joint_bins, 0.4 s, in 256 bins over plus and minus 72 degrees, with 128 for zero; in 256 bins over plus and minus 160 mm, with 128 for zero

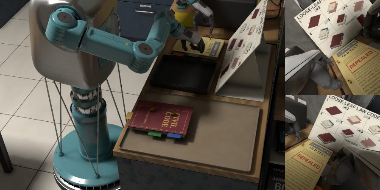R joints 74 -7 -88 87 25 -81 104, 468 176 51, 2 32 -95, 100 -5 0, 35, tips 15 12 124, 15 82 125, 6 44 74. L joints 81 82 -93 117 55 -40 50, 476 354 49, -1 -13 -99, -100 5 0, 35, tips 15 -13 124, 16 -81 126, 6 -44 75. Torso joints 255. Base. Camera 806 -1446 1143, -27 73 -63, 95 30 -5

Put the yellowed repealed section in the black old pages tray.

127 128 128 127 127 129 128 94 128 128 128 128 128 128 128 128 128 127 128 128 127 127 129 129 92 128 128 128 128 128 128 128 128 128 128 128 128 128
